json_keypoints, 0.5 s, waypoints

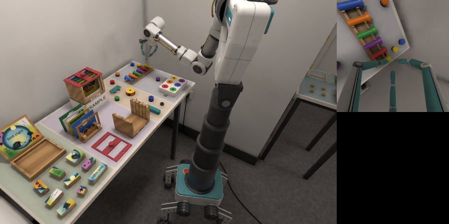R 454 -633 912, 31 -35 -89, 6 -92 38, 36, tips 0 -24 200, 21 12 199, -21 12 199. Base. Camera 180 680 1595, 5 -74 -68, -99 -11 4
{"arm": {"points": [416.9, -591.3, 1018.5, 452.0, -606.9, 901.4, 455.1, -658.6, 922.6], "thumb": [0.0, -24.5, 199.6], "index": [21.1, 12.1, 199.4], "middle": [-21.1, 12.0, 199.5]}, "base": [0.0, 0.0, 0.000]}

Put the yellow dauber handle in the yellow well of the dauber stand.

{"arm": {"points": [482.9, -655.8, 987.1, 472.4, -623.8, 868.6, 474.8, -679.6, 866.5], "thumb": [0.0, -24.7, 199.6], "index": [20.8, 12.5, 199.6], "middle": [-21.0, 11.8, 199.7]}, "base": [0.1, 0.0, 0.000]}
